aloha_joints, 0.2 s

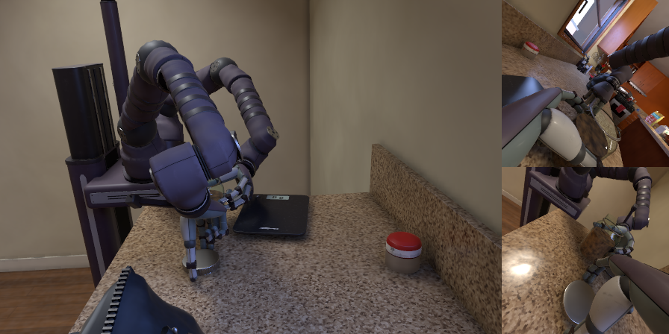R joints 46 34 -24 67 25 95 -151, 289 -660 927, 0 0 -100, 15 99 0, 92, tips 15 -11 140, 23 95 141, 7 96 141, -9 32 71, -22 32 62. L joints -39 74 16 72 86 38 -53, 296 -494 989, -76 -61 -21, -62 78 -1, 105, tips 15 18 140, 24 -102 141, 6 -103 140, -9 -32 70, -22 -32 62. Torso joints 532. Camera 404 -1314 1334, 0 95 -32, 100 -1 -6
[-0.679, 1.300, 0.286, 1.254, 1.503, 0.665, -0.920, 0.92, 0.015, 0.018, 0.140, 0.024, -0.102, 0.141, 0.006, -0.103, 0.140, -0.009, -0.032, 0.070, -0.022, -0.032, 0.062, 0.798, 0.600, -0.427, 1.176, 0.428, 1.651, -2.640, 0.81, 0.015, -0.011, 0.140, 0.023, 0.095, 0.141, 0.007, 0.096, 0.141, -0.009, 0.032, 0.071, -0.022, 0.032, 0.062, 0.532]

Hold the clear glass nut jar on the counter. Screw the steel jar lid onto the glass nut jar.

[-0.679, 1.301, 0.287, 1.253, 1.504, 0.665, -0.920, 0.90, 0.015, 0.016, 0.140, 0.024, -0.100, 0.141, 0.006, -0.100, 0.140, -0.009, -0.032, 0.070, -0.022, -0.032, 0.063, 0.797, 0.600, -0.427, 1.176, 0.428, 1.651, -2.640, 0.78, 0.015, -0.009, 0.140, 0.023, 0.093, 0.141, 0.007, 0.093, 0.141, -0.008, 0.032, 0.070, -0.022, 0.032, 0.062, 0.532]
